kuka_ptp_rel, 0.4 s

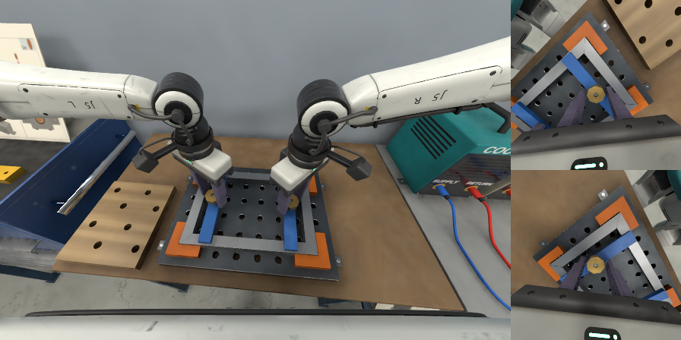R joints 113 28 -112 118 -77 72 42, 364 -89 932, 1 0 -100, -66 75 0, 50. L joints 104 34 -102 116 -81 81 -136, 381 109 933, 0 1 -100, 58 81 0, 50. Torso joints 352. Base. Head 0 50. Camera 147 0 1316, 64 0 -77, 0 -100 0

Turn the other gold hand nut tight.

R: PTP_REL {A1 -3.09, A2 0.98, A3 3.09, A4 0.10, A5 -2.00, A6 2.60, A7 -49.32}
L: PTP_REL {A1 2.32, A2 -0.32, A3 -2.90, A4 0.07, A5 1.19, A6 -2.44, A7 49.64}
SET_torso({t1 1.4})
